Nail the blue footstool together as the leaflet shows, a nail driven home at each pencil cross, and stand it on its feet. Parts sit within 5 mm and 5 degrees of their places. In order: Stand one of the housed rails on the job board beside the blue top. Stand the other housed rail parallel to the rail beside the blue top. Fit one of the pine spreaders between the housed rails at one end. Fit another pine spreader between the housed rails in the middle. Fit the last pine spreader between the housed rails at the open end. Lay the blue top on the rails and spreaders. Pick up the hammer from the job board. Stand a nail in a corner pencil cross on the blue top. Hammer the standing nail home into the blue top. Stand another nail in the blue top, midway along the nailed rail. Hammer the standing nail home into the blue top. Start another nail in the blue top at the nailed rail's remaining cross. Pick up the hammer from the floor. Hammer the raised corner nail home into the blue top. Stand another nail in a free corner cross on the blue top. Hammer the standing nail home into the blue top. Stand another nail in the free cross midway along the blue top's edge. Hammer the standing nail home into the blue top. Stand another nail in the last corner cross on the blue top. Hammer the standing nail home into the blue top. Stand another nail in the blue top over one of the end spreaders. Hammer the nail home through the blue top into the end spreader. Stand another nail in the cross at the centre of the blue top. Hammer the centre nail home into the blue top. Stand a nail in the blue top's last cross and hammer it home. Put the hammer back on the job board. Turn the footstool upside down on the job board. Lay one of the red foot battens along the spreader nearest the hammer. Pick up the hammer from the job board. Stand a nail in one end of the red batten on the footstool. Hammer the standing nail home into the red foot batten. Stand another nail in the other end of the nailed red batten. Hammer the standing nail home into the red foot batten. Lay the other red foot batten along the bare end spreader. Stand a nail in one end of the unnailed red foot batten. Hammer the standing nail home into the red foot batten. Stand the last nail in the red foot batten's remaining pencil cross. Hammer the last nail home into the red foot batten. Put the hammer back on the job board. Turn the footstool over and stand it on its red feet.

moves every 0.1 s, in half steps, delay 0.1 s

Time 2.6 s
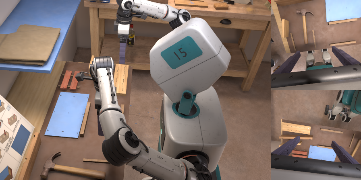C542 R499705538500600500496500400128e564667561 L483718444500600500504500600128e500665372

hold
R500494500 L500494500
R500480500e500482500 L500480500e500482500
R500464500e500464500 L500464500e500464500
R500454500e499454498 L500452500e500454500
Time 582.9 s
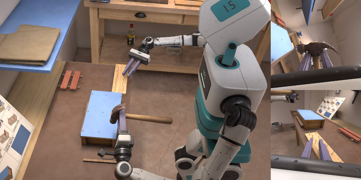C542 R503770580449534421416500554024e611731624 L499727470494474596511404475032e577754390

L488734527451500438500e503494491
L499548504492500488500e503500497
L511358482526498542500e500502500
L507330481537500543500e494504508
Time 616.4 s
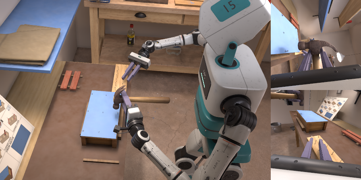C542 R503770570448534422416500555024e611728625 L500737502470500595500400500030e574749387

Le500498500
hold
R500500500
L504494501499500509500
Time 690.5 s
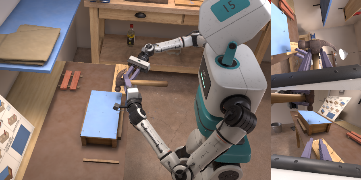C542 R502770561449535421416500554024e610730624 L502736534478501597503400501030e564758414

L500444500476500604500e474476491
L502454499476500610500e479480494
L502466499476500610500e484486495
L500468500478500608500e484484495
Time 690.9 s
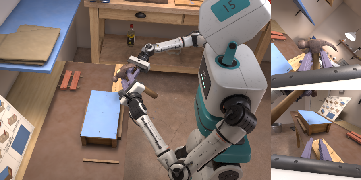C542 R502770561449535421416500554024e610730624 L502726534478500597572432516030e560754412

L500478500484500576500
L500492500494500533511
L500500500498500507500
hold
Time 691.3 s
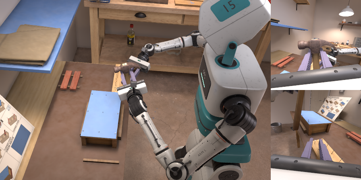C542 R502770561449535421416500554024e610730624 L502723534478499598594473521030e558752412

hold
L502496499500500500460
L502496499500500500460
L500498500500500500460
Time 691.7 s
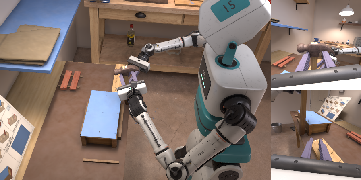C542 R502770561449535421416500554024e610730624 L502723534478500598594473521041e558752412

hold
L502496499500500500465
L502498499
L502498499502500499500
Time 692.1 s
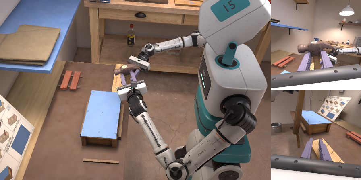C542 R502770561449535421416500554024e610730624 L502723534478500597594473521032e558752412

L500506500508500466500
L500516500517500421500
L500526500524500396500
L500530500526500391500
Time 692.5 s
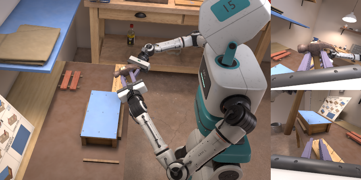C542 R502770561449535421416500554024e610730624 L502726534478500597576437518032e560755413

L500540500526500391500
L500552500524500392500
L502542499516500424500
L503516501507500468500
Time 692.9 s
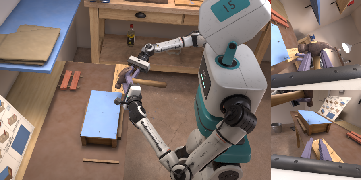C542 R502770561449535421416500554024e610730624 L502736533478500597506400502032e565759414

hold
hold
L502450493523500514500
L502410487545502522500
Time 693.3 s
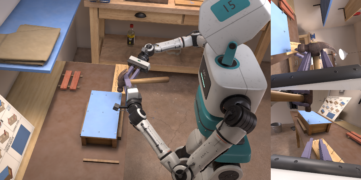C542 R502770561449535421416500554024e610730624 L502736534478498597501400499032e567761416

L501432489535500516500
L497500499508498499500
L489644518478500457500
L485730526462500432500e495492472
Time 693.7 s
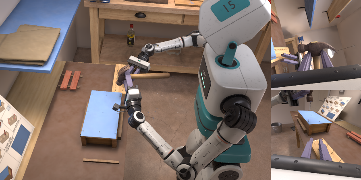C542 R502770561449535421416500554024e610730624 L502730532478481596505402482032e571764420

L497550503492500488500e499498490
L514362479521500546500e502504512
L509334481530500547500e502508525
L508440493509500516500e494498506
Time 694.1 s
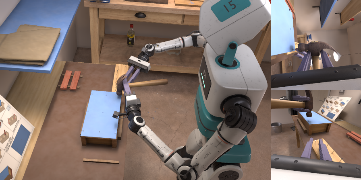C542 R502771561449535421416500554024e609730624 L501729532478480595506402481032e571764421

L492634513480500462500e505500482
L483732524464500432500e499494477
L497548505494500487500
L514360479521500548500
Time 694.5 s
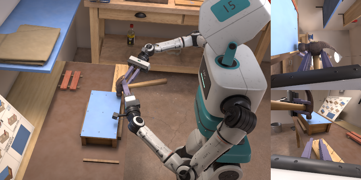C542 R503769561449535421416499554024e610730624 L500746535475495597485402491031e571764419

L509332481528500550500
L506438494509500516500
L492634515480500462500
L485730526464500432500e498492473
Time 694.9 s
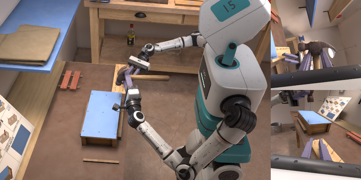C542 R503770561449535421416500554024e610730624 L502730533478482596504402482031e571764420

L497546503494500487500
L514360479521500548500
L508332479530498547500
L506438492509500516500
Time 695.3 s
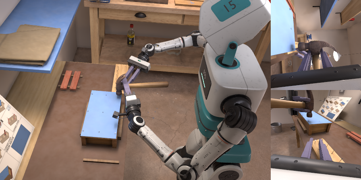C542 R502771561449535421416500554024e609730624 L501729532478480595506402481030e571764422

L492634513480500462500
L484728524462500434500e495492472
L497546503494500487500e498498488
L514360479521500548500
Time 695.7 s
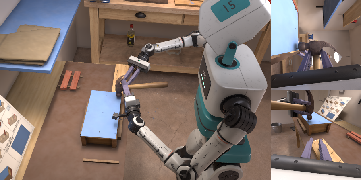C542 R503769561449535421416499554024e610730624 L500747535476495597486401491031e571764419

L508332479530500547500
L506438494507500515500
L492634515480500462500
L484730524464500434500
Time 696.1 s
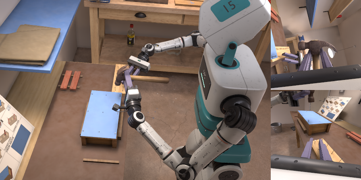C542 R503770561449535421416500554024e610730624 L502730532478482596504402483030e571764419

L497548503494500487500e502498493
L515360481521498548500e501500508
L509332481528498548500e498504521
L508438493507500517500e494498506
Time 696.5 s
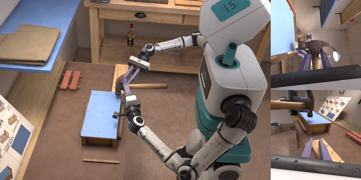C542 R502770561449535421416500554024e609730624 L501729532478480595505402480030e570764421

L492632513480500462500e503500484
L483730524464500434500e497494478
L497546503494500487500
L515358481521500546500
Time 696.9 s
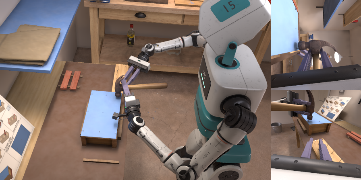C542 R503769561449535421416499554024e610730624 L500749535475496597485401492030e571764418

L511316482530500549500
L508440493507500517500
L490636514480500462500
L483730524464500434500e497492476
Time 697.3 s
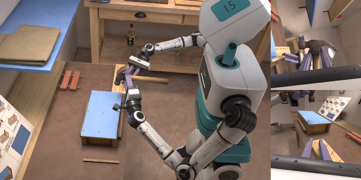C542 R502770561449535421416500554024e610730624 L502731532478482596504402483030e571764419

L497546503494500487500
L512336477524498549500
L513318481530500549500
L506440494509500516500
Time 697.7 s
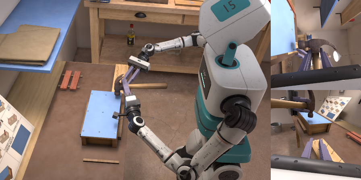C542 R502770561449535421416500554024e610730624 L502729532478480595506402481030e571764421

L490634516477500461500
L484730524462500432500e493490473
L497546503494500487500e500498494
L511344482521498546500e494498506
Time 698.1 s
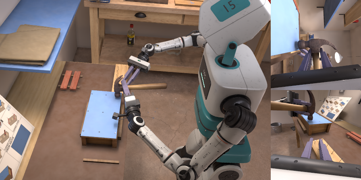C542 R503770561449535421416500554024e610730624 L500750535476495597485402491031e572764419

L510366486502500539500
L509498501469500501500
L499550503469498489500
hold
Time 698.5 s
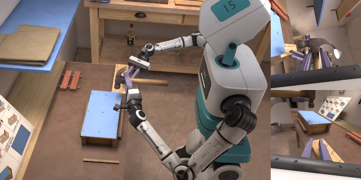C542 R502770561449535421416500554024e610730624 L502736533477498597501400498029e564757412

hold
L500496500
hold
L504498499499500509500
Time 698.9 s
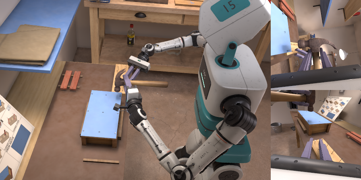C542 R502770561449535421416500554024e610730624 L502737533477500597500400500029e564757412

L521490500492498547500
L537482499484498589500
L539480498479498607500
L529486497478498610500
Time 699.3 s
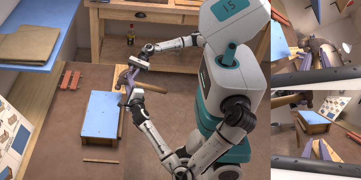C542 R502770561449535421416500554024e610730624 L507735533476498597544411509029e567759410

L523488499479498612500e505498488
L521490500480496603500
L512494498487498565500
L504498499495500523512
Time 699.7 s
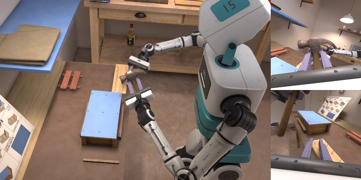C542 R502770561449535421416500554024e610730624 L512733533477494597593469520029e568759408

hold
hold
hold
hold
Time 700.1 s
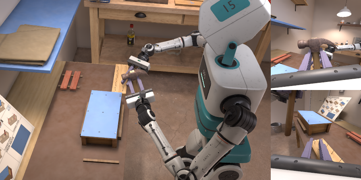C542 R502770561449535421416500554024e610730624 L512733533478495597594473520041e568759408

L500494500
L501496502500500500460
L500498500500500500460
L502498499500500500460
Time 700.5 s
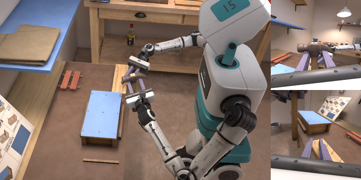C542 R502770561449535421416500554024e610730624 L512733533477495597594473520042e568759408

L502498499500500500460
hold
hold
L498498501502500493500
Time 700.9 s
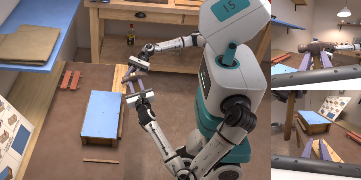C542 R502770561449535421416500554024e610730624 L512733533477495597594473520031e568759408

L492502501510500453500
L484504501518502412500
L479506500521502395500
L475506502522502390500
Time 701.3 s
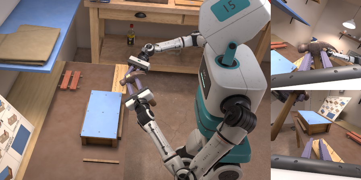C542 R502770561449535421416500554024e610730624 L509734533476497597565425514031e567758409

L467512502522504390500
L461512502522504397500e481492514
L473508500513500435500
hold
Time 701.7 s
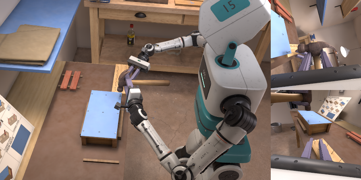C542 R502770561449535421416500554024e610730624 L502737533477500597501400500031e564757412

hold
hold
L500462500523504514500e538542553
L499424496548506527500e569570612
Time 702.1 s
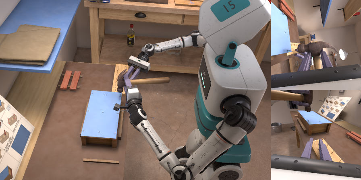C542 R502770561449535421416500554024e610730624 L502734533478493597505400494031e567760416

L498428492548502525500e559552607
L498460494525498513500e528520554
L494554506495498485500
L485704526467500441500
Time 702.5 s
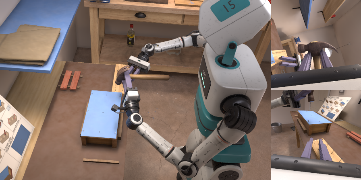C542 R502770561449535421416500554024e610730624 L501730533479475594510403476031e575767429

L490682520471500448500
L506434492512500519500
L514340479523500552500
L509350482523500539500
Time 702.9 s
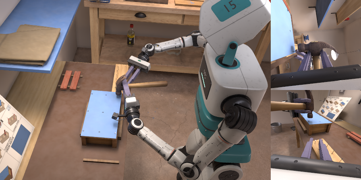C542 R502770561449535421416500554024e610730624 L501731533479475594510403476031e576768429

L503516501496500495500e497498490
L484698522469500443500e509502470
L487680519473500448500e507502477
L506432492512500519500e501500510
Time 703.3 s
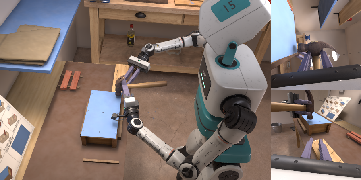C542 R503770561449535421416500554024e610730624 L499747535476487596492402484031e576767427

L517338480525500553500e492498521
L509348482525500540500e486496523
L503516501496500495500e501500496
L484698522469500443500e513504475
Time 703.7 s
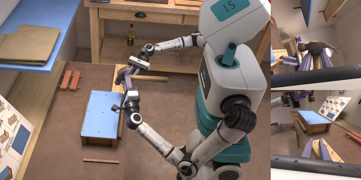C542 R503770561449535421416500554024e610730624 L501730533479476595510403477031e574767428

L487680519473500448500e510502480
L506432492512500519500e501502510
L514336479528500554500e496502527
L507348483525500540500
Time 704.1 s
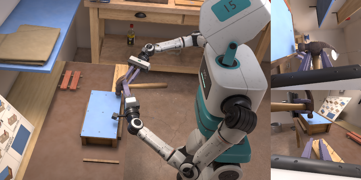C542 R502770561449535421416500554024e610730624 L501731533479475595510403476031e575768429

L503514501496500495500
L486698521469500443500
L487680519474500450500
L506432492512500519500
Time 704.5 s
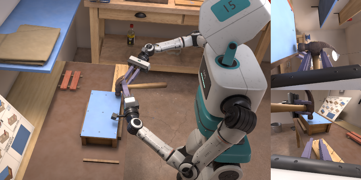C542 R503769561449535421416499554024e610730624 L499747535476488596491401486031e575767427

L514334479528500554500e495500523
L509346482527498540500
L503516501498500494500
L486698523469500443500
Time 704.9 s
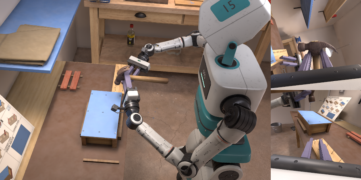C542 R503770561449535421416500554024e610730624 L501730533480475595510403477031e575767428

L487678519472500450500
L503432491512500519500
L514334479527500552500e493500523
L509346482525498540500e485494519
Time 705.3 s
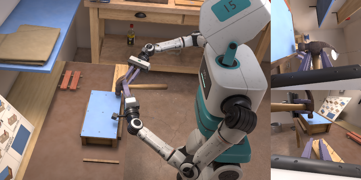C542 R502770561449535421416500554024e610730624 L501731533480475595509403477031e575768429

L503514501498500494500e502498493
L486698521469500443500e510502474
L487680519472500450500e508502479
L504432492512500519500e499502511
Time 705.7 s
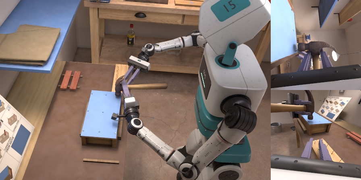C542 R503770561449535421416500554024e610730624 L500747535476489596491401486031e575767426

L514332479528500554500e496502527
L509346482525500540500e489496525
L502514499498500494500e503500495
L486698521469500443500e512504473
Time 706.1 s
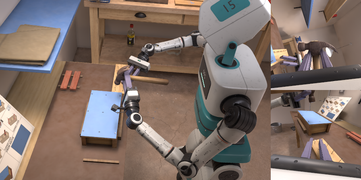C542 R503770561449535421416500554024e610730624 L501730533480476595510403477031e574767428

L487680519474500450500e508502479
L504432492513500521500
L514334479526500555500
L509346482525498540500
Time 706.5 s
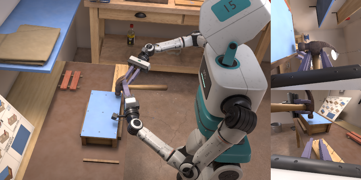C542 R502770561449535421416500554024e610730624 L501731533480475595510403477031e575767429

L503514501498500494500
L486698523469500443500
L487678519473500448500
L505430490512500519500e497500505
